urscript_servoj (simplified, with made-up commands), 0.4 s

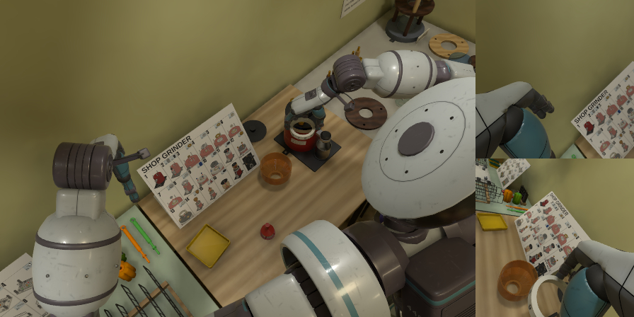R joints 92 57 -64 130 77 -65 11, 568 -94 260, -1 1 -100, 52 85 0, 54, tips 22 8 153, 22 109 155, 9 56 79. L joints 33 83 33 124 86 -95 30, 517 479 509, 0 0 -100, -100 0 0, 119, tips 21 14 152, 30 -130 154, 6 -130 154. Torso joints 448. Base. Camera -4 361 1208, 51 -18 -85, -45 -89 -9
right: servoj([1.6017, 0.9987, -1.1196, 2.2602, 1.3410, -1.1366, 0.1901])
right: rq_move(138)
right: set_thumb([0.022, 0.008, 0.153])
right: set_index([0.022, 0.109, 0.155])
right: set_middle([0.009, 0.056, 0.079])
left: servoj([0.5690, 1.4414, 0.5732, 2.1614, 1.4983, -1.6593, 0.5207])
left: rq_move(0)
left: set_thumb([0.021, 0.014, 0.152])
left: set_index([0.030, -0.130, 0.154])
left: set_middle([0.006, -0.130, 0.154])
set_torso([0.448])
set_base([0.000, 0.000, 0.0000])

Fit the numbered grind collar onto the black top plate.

right: servoj([1.5924, 1.0310, -1.0920, 2.1383, 1.2495, -1.1486, 0.3079])
right: rq_move(172)
right: set_thumb([0.022, 0.026, 0.152])
right: set_index([0.023, 0.091, 0.155])
right: set_middle([0.009, 0.056, 0.078])
left: servoj([0.5691, 1.4434, 0.5726, 2.1606, 1.4988, -1.6587, 0.5207])
set_base([0.000, 0.000, 0.0002])
